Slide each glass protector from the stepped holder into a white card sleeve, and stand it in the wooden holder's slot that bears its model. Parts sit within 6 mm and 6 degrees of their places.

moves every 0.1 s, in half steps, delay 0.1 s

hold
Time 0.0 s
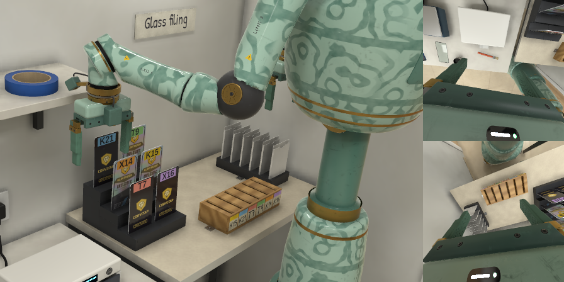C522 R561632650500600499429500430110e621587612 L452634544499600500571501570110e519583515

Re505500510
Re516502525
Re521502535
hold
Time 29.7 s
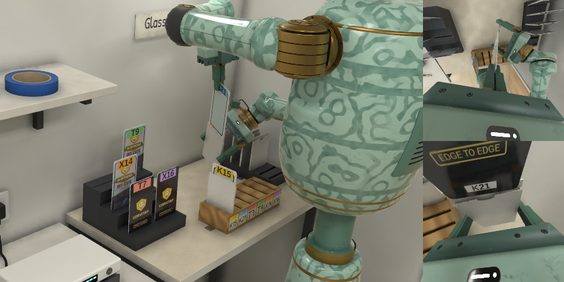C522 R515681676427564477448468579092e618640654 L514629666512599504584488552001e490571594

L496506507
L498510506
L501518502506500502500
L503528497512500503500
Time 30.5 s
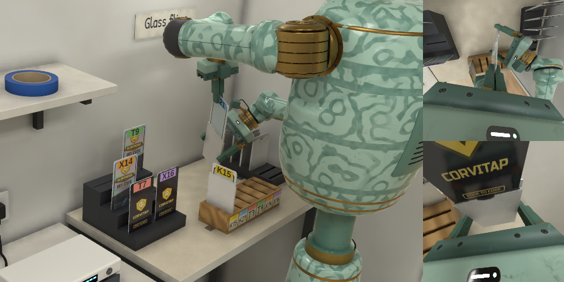C522 R515681676427564477448468579092e618640654 L515642668510599514584484552001e490581592

L500578529
L501568525
L501546517
L501526511502500501523
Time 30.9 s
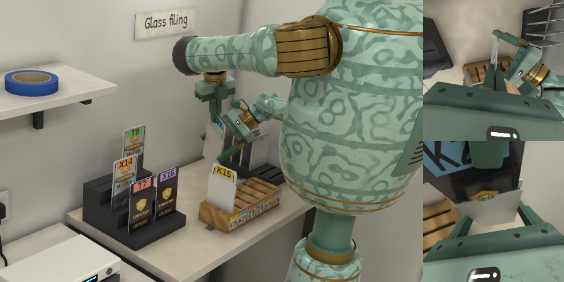C522 R515681676427564477448468579092e618640654 L514658673510599514585484551001e497590596

L501510504
hold
hold
L501496498
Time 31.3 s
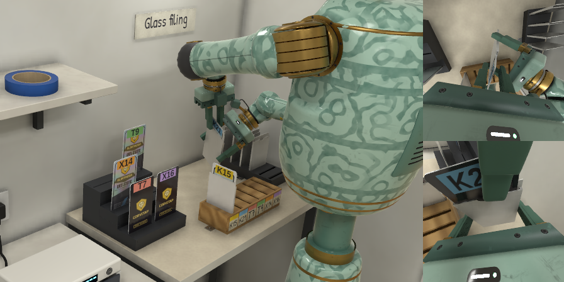C522 R515681676427564477448468579092e618640654 L514660674510598515585484551024e498591596

L500480494
R501500496500498500500 L500462485
R506500481498496499500 L500446477
R513500462494492500500 L500440471498502499500
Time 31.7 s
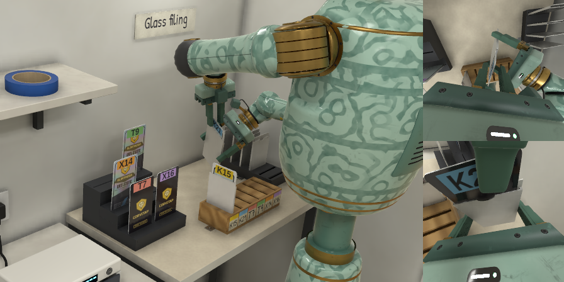C522 R515681675427564476447469579092e619640654 L515655672510598515585484551024e494587594

R524502432488484499500 L487464459495512503500
R532504405484480497500 L472498446493522504500
R535502394482478499500 L460520436491530504500
R536502390480476498500e525508470 L454528428488536505500
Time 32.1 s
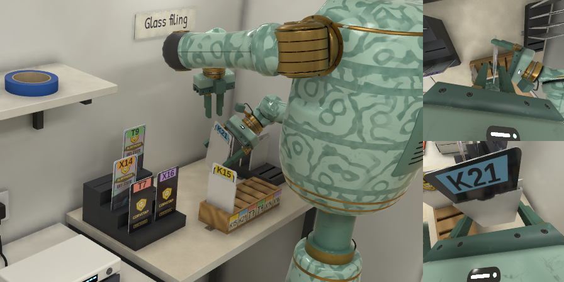C522 R520682659431562463438476575092e625642650 L511650663509599511590487542024e487585587

R536504390478474498500 L453528426488538507500
R532504395480476498500 L455528427490538507500
R525506420484482499500 L455526427490536505500
R517506447490488499500 L457524431488534505500
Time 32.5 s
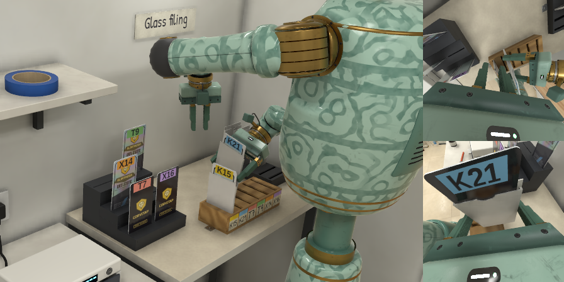C522 R527682637439556443426487566092e628643644 L501656647506600501599494515024e481587576

R510504474 L466518446490528505500
L479512465494518505500
L490506483498508501500
L497502495498502499500
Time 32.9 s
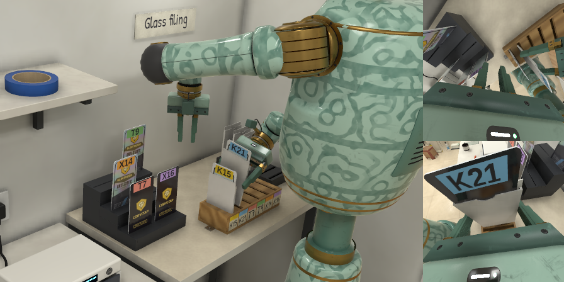C522 R529683632442554439424489564092e629643643 L494660637502600495600498498024e479588571

hold
hold
R505504506498498499500 L495502490498506501500
R509508511 L484506475497514503500
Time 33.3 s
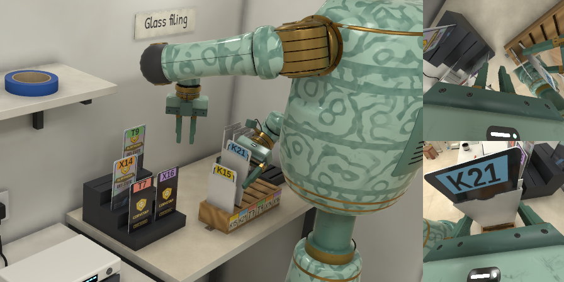C522 R529683632442554439424490564092e629643644 L494660636502600494600497497024e479588571

R508510509 L473514455494524505500
R503512503 L463518439490530505500
R505512497 L459520434490534505500
R506510495 L457522433490536505500
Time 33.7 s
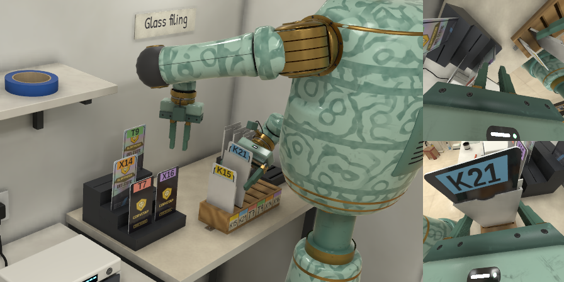C522 R530686634443554438423490563092e629643644 L487663626497599488598500478024e476589563

R505512497 L457522433490536505500
R500516500499500498500 L458520436490536507500
R495526503494500492500 L458520438490536507500
R493534504491500489500 L460520443490534505500
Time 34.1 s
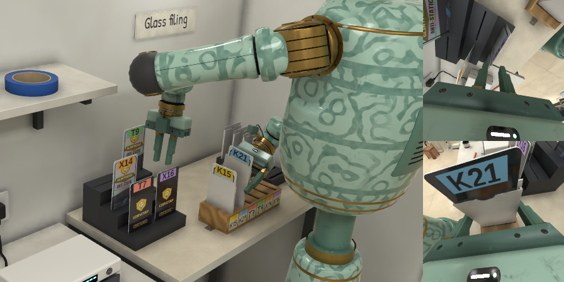C522 R531689634443554438423492563092e627643645 L478668612489598483588502453024e475590553

R494538505491500489500 L471514456491526504500
R496538505494500492500 L481508472494518505500
R499530504 L491504487
R500518500500500500517
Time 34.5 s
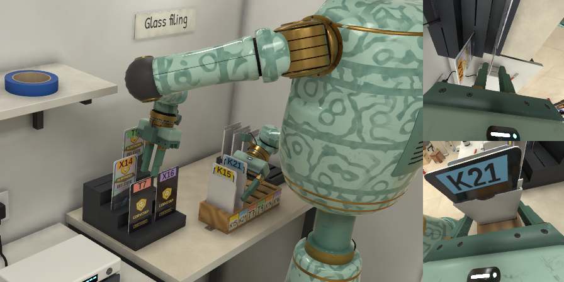C522 R529697635447554434422501563092e621642646 L472671603482596480578502438024e474591548

R500508500 L500498500498500499500
hold
hold
R501498502
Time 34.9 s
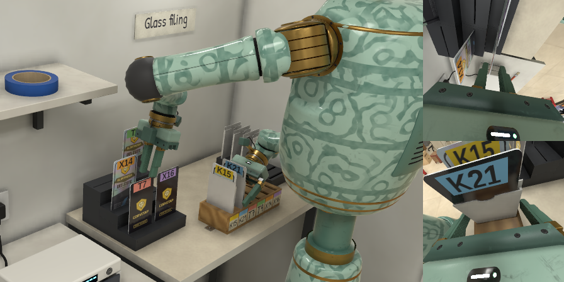C522 R529699635447554434422500563109e621642646 L472671603482596479578501437024e474591548

R511492512
R520486525500502500500e522502504
R529486537500510500500 L502500501
R532490547500518500500
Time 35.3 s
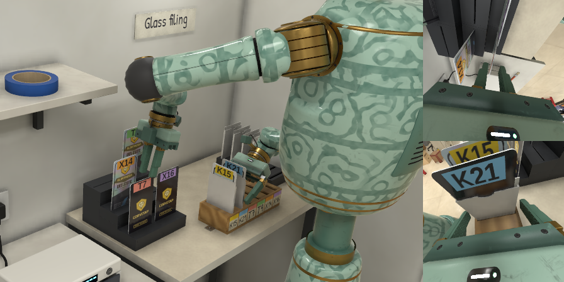C522 R532697638446554435423500564109e625642647 L472671603483596479578501438024e474591549

R535496558500528500500
R536502564500534500500
R535504566500538500500
R532502568500538500500
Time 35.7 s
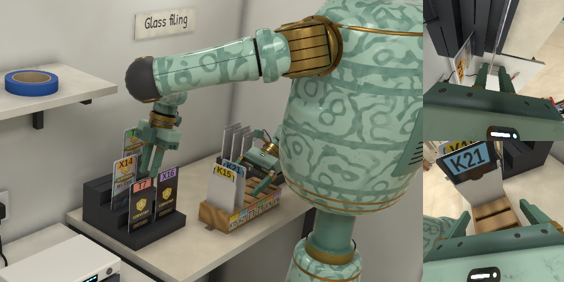C522 R540697651434554449439501579109e637642646 L472671603483596479578501438024e474591549

R531502567500538500500
R531502565500538500500e531498473
R529500565500538500500
R528500562500538500500
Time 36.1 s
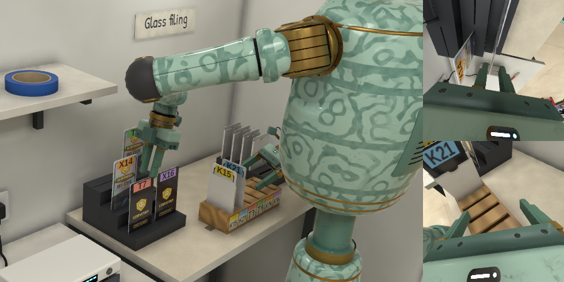C522 R546697666422554469464501593109e644642641 L472671603482596479578501438024e474591549

R525500564502538501500
R525498564502540501500
R524498561500540500500
R523498559500538500500
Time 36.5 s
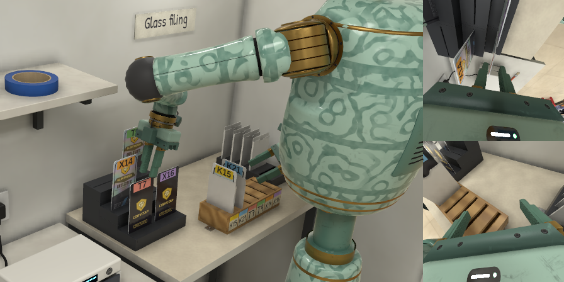C522 R552697680416555493492500600109e647642637 L472671603483596479578501438024e474591549

R522498561500538500500
R522498561500538500500e487504471
R521498558500538500500
R519498556500538500500
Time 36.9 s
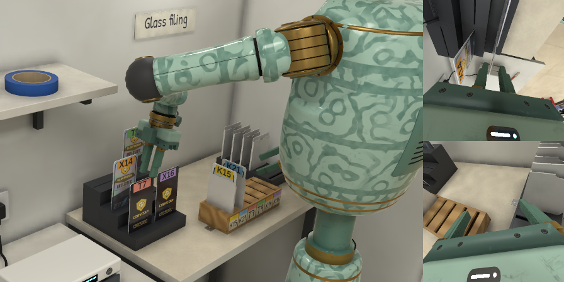C522 R557697693418555516520501598109e645642631 L472671603482596479578501438024e474591549

R517500557500540500500
R514500558500540500500
R511500557501538498500
R509500557501536498500
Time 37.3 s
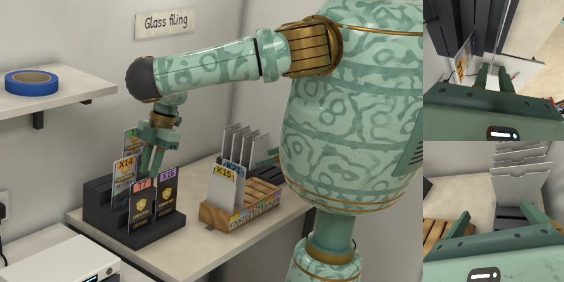C522 R561697706426555539547501588109e638643627 L472671603482596479578501438024e474591549

R503500549500528500500
R498500537500520500500
R498500520
hold
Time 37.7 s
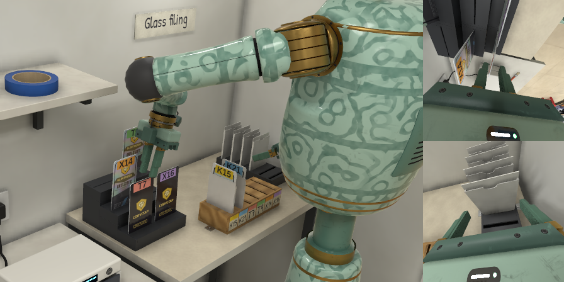C522 R561697715434555552563501578109e629644626 L472671603482596479578501438024e474591549

hold
hold
hold
R489506509 L500518500
R480514517 L498534499
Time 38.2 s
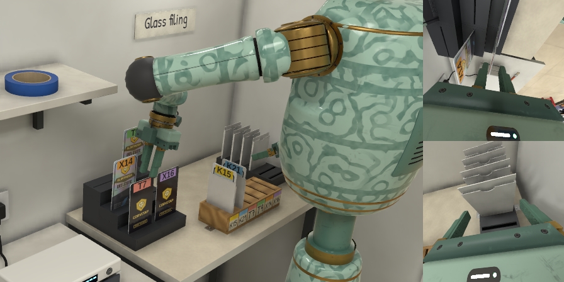C522 R561697716435555552563501578109e628644627 L472671603482596479578501438024e474591549

R477518521 L498542499
R478514519 L498538501502500501500
R487508511 L500524500
hold
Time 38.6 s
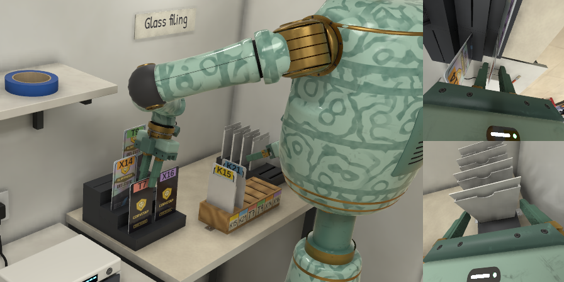C522 R556700720435555552563501578109e625644633 L472680603483596480578501438024e476596550

hold
R501498498500502500460 L501498498500500500476
R500500500500502500460 L500500500
R500500500500500500460 L500500500
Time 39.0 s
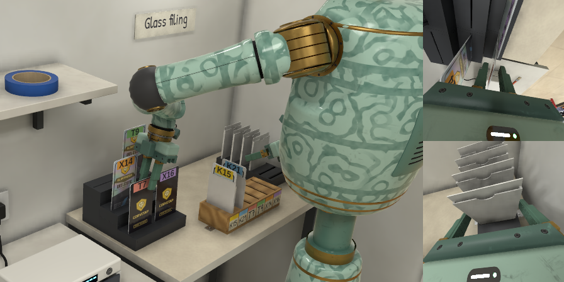C522 R556700720435555553563501577092e625644632 L472680603482596480578501438004e476596550

R500500500500500500490
R500496500500500500490 L500496500
R500484500500500500490 L500482500
R501466498 L500462500
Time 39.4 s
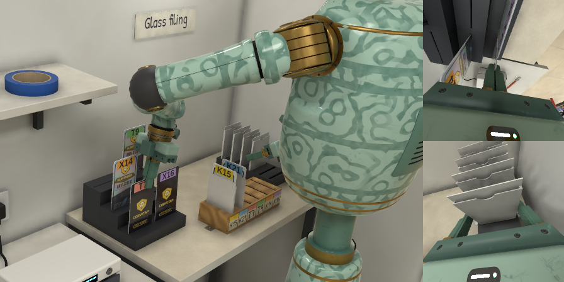C522 R556700720435555553563501577092e624644632 L472679603483596480578501438001e476595550

R499454498502498501500e504500485 L495436503
R496450493502494499500e512500489 L490418507500496500500
R483454472505484497500e515500485 L482412526502484499500
R470460452507474496500 L478414541505474497500
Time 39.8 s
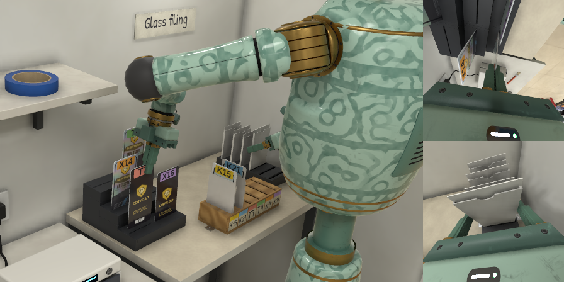C522 R555690719434555551561499580092e626644628 L470665605483597480580501440001e473586549

R460470438507468496500 L485424552505468497500
R453476432509464496500 L500436558506464495500
R454482437509464496500 L515442563506462495500
R454486443510464495500 L529446567507464496500
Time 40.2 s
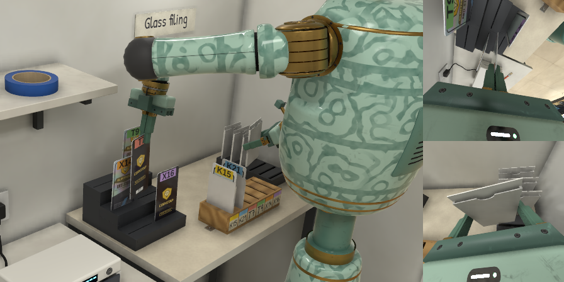C522 R546684705425554538540491591092e629644627 L468650616491598481592501461001e473579558

R454490449510464495500 L543448569507464496500
R458492452509464496500 L553450569507464496500
R460494457507464496500 L564450568507464496500
R463496462508464494500 L572452567506466495500
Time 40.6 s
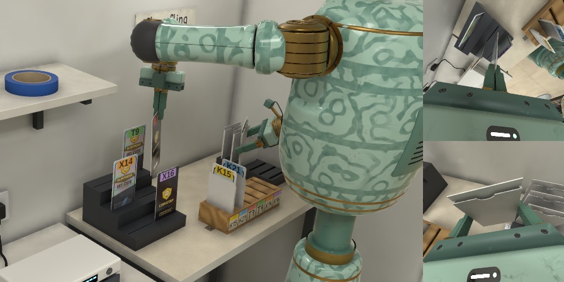C522 R537682694419555522515483598092e631644632 L478638631499599485599500488001e475572570

R462496464510464495500 L575454565506466495500
R464498467510464495500 L577456564507466496500
R465498469510466495500 L582458561507468496500
R465498469510466495500 L583460559507466496500
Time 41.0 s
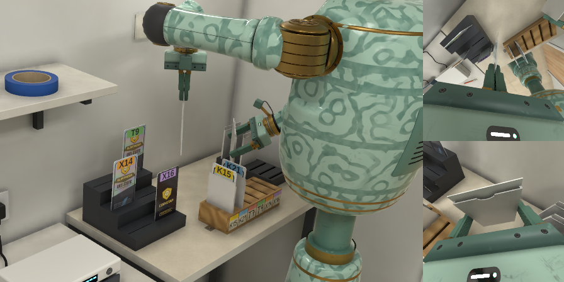C522 R529681687418558504488476596092e628643640 L495629646505599491599497513001e481565582

R465498471510464495500 L581464559507464496500
R463498470508464494500 L579468558508464494500
R463498470508466494500 L570478554508466494500
R465498471510468495500 L557490548507468496500
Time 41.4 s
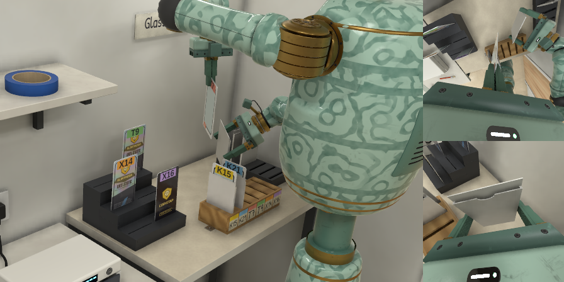C522 R521681680422561487462471588092e622641649 L512621659510600498592492539001e488560592

R471498477507476496500 L536506533505478497500
R480498484505484497500 L517516521502488499500
R490498491 L504514509502494499500
R497498497500498500500
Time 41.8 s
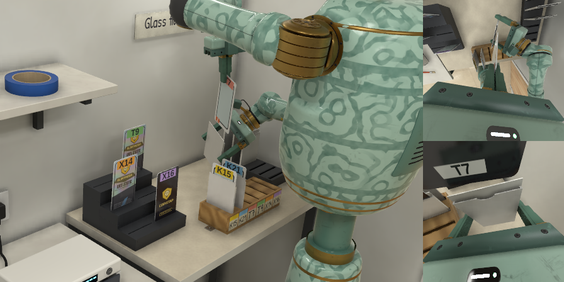C522 R515681676427564478448468579092e617640652 L519623666511599502585489552001e492561596

hold
hold
hold
L492512500502498501500
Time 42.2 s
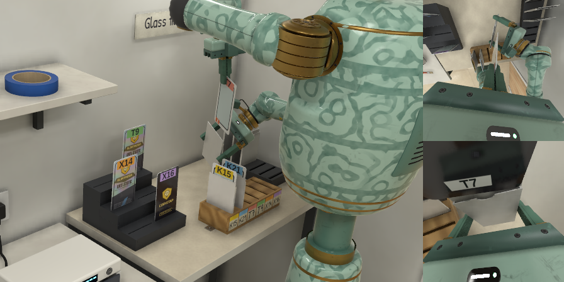C522 R515681676427564477448468579092e617640652 L518623666511599503585489552001e491562596

L482524499
R501500498 L480520496
L483510493
L492508498
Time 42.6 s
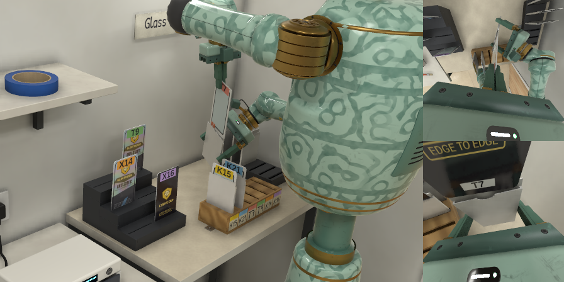C522 R515681676427564477448468579092e617640652 L515627665511599504584488552001e490564594

L498510501
L498508506
L496504507
L498506508
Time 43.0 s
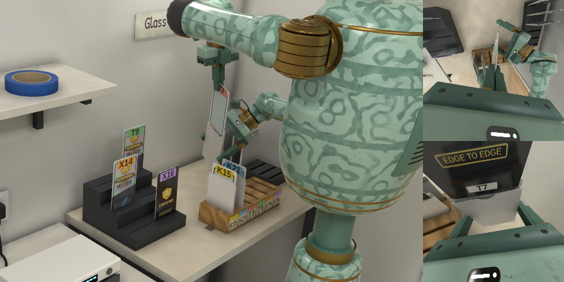C522 R515681676427564478448468579092e617640652 L514629666512599504585488552001e491566595

L498510506
L501518502506498502500
L503528497512498503500
L506544495515500504500
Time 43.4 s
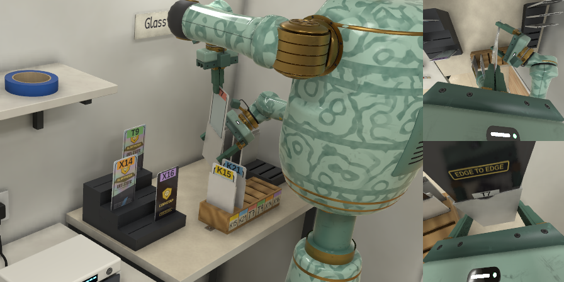C522 R515681676427564477448468579092e617640652 L514633667511599508584487552001e490568594

L506560500516500503500
L504574514
L501580525504500501500
L500578529
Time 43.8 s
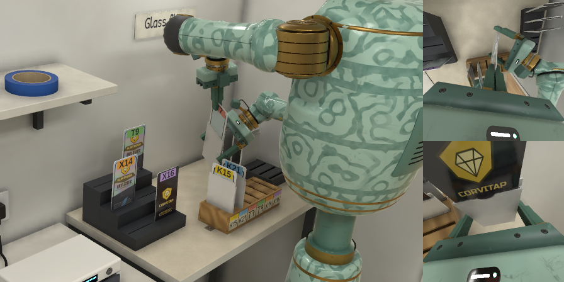C522 R515681676427564478448468579092e617640652 L514648669509599515585485551001e491578594

L501568525
L501546517
L499526510500500500523
L501512504
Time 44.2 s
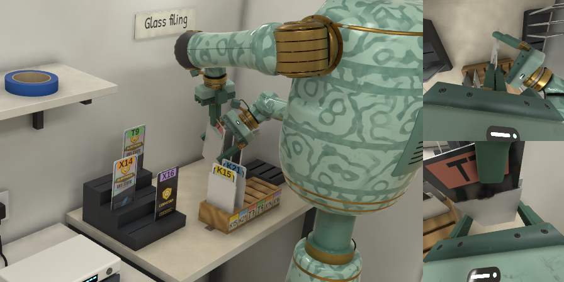C522 R515681676427564477448468579092e617640652 L514659674509599514585485551002e497586597

hold
hold
L501494498
L500480492
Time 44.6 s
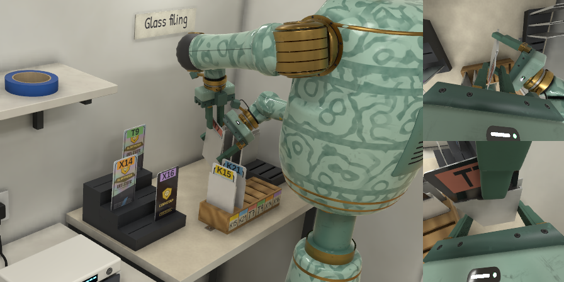C522 R515681676427564478448468579092e617640652 L514659674509599514585485551024e497586597

R503498497 L500464485
R508500486496496499500 L502446480e470460481
R517502470494492500500 L499438475500502500500e468454480
R533502445488486499500 L484458475496512501500
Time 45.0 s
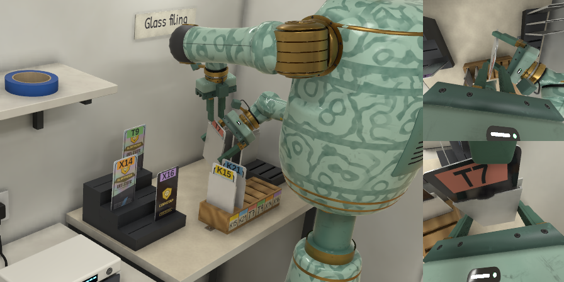C522 R517681673427564474446470578092e619641651 L514649670509598515585485551024e491579594

R547500424484480499500 L467484476493524502500
R552502413480474498500 L453500474490532505500
R553502409478474498500 L444506471488534505500
R553504409478474498500 L440506470488536505500
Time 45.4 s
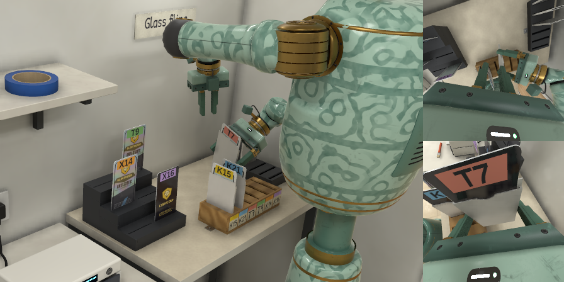C522 R527682655434560454433481572092e628642649 L505648664508599507594490532024e489578591

R552506415482476499500e530502484 L440504470490538507500
R539506436486482498500e521502485 L442502471490536507500
R526508460490488499500 L445500474490534505500
R514506481 L458500480493526504500
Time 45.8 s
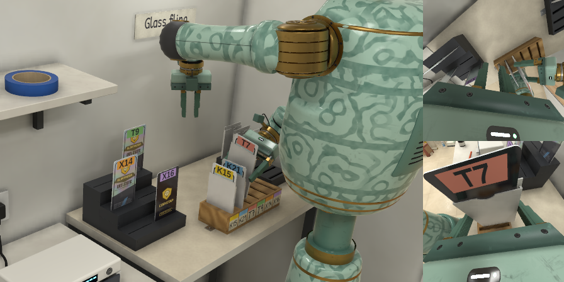C522 R536683642441555440424489564092e633642646 L493648658505600497600496506024e487579589

R504502495498498499500 L472500488494518505500
L486500492
hold
hold
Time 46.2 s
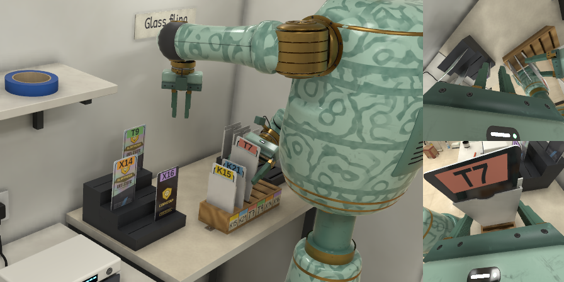C522 R536683641442554439423490563092e633642646 L489649656502600494600498498024e487579589

L500498500500500500500
hold
R502500501 L500500500500502500500
R507502506 L493500496498506501500
R511506512498498499500 L482500491495512503500
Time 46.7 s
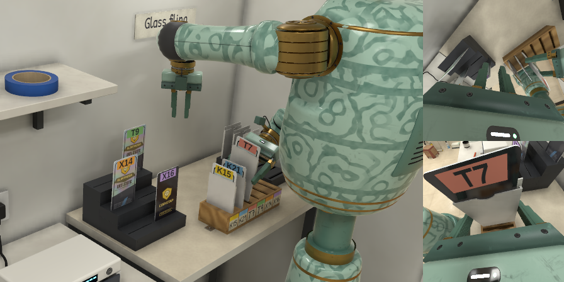C522 R536684641442554439423490563092e634642646 L488649656502600494600498497024e487579589

R508510509 L465500484494522505500
R503512503 L452500478492532506500
R503512497 L447500474490536505500
R506510493 L447500474490536505500
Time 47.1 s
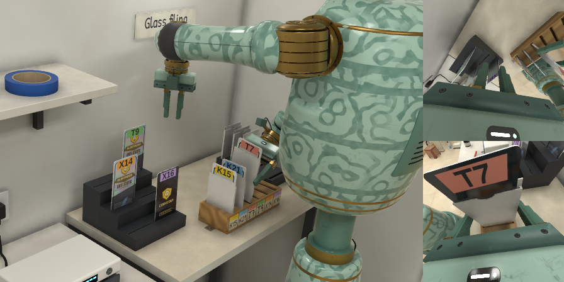C522 R538686643443554438423490563092e633642647 L480649652497599488598500478024e486579588

R505512497 L446502476490536507500
R502518501499500498500 L446504478490536507500
R497526503494500492500 L448506479490536505500
R493534504491500487500 L450506479490534505500
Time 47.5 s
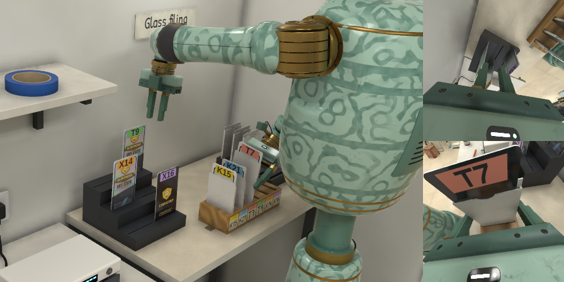C522 R538689643443554438423491563092e632642647 L468649647489598482588501453024e486580587

R493540504493500490500 L459504484492526506500
R495538503494500492500 L474502490494516505500
R499528502 L487500494497508503500
R500518500501500498517
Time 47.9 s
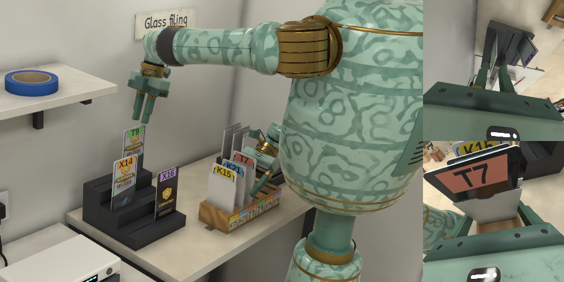C522 R537697643447554434422501563092e626642649 L461650644483596479579501438024e486581587

R500508500
hold
R502500501
R503498503
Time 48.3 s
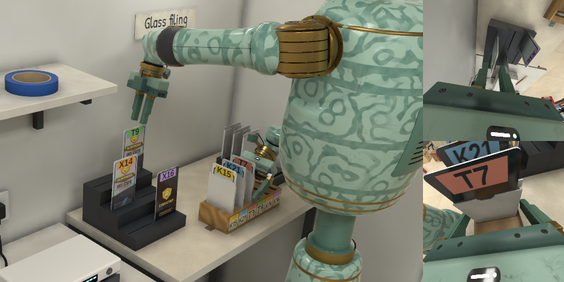C522 R537699643447554435422501563109e625642649 L460650644482596479578501438024e486581587

R511492512
R521486523500502500500
R525486534500508500500e529500502
R525488543499516502500
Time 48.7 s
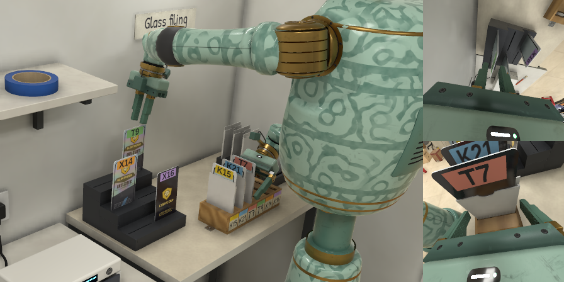C522 R540697647447555435423501564109e629642650 L460650644482596479578501438024e486581587

R525496549500526500500
R524500555500534500500
R521502558500538500500
R518502559500540500500
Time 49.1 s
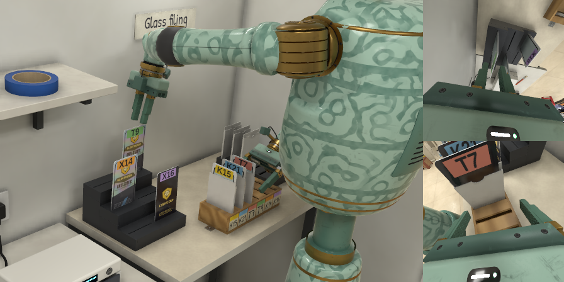C522 R545697658434555448438501579109e638642648 L460650644482596479579501438024e486581587

R514500558500538500500
R512500560500538500500
R510498559501538502500
R511498557502540501500e508502471
